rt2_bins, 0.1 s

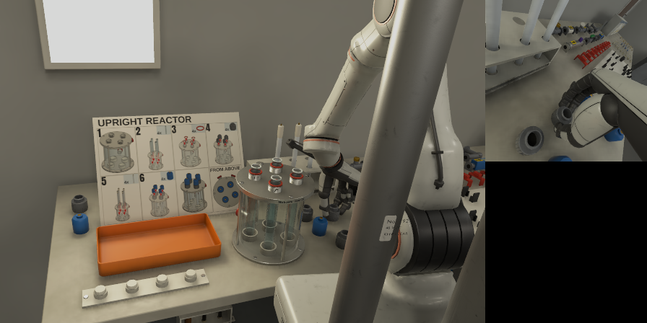R 550 -81 33, 0 0 -100, 50 -87 0, 32, tips 22 42 176, 34 96 178, 8 95 178, -14 57 88, -30 57 79. Base. Camera -405 374 642, 89 -16 -42, -15 -99 7

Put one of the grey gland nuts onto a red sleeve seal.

0 128 128 128 128 128 128 222 128 128 128 128 128 128 128 128 128 128 128 127 128 129 127 128 128 128
